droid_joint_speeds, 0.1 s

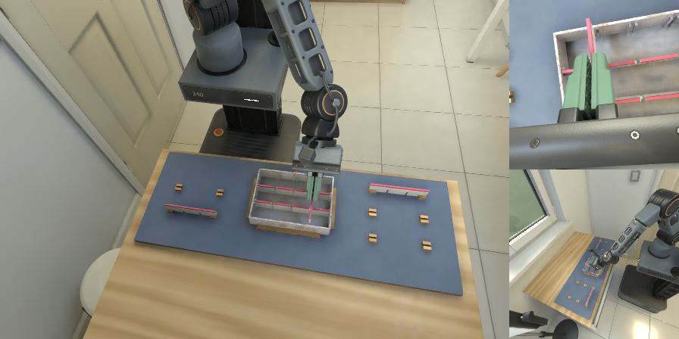R joints -48 35 107 -85 31 -60, 491 340 89, 72 3 -69, 4 -100 0, 2. Torso joints 419. Base. Camera 809 346 684, -50 -20 -84, -23 97 -9

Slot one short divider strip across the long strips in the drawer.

[0.02, 0.02, 0.01, -0.06, -0.01, 0.06, 1.00, 0.000, 0.000, 0.000, 0.00]
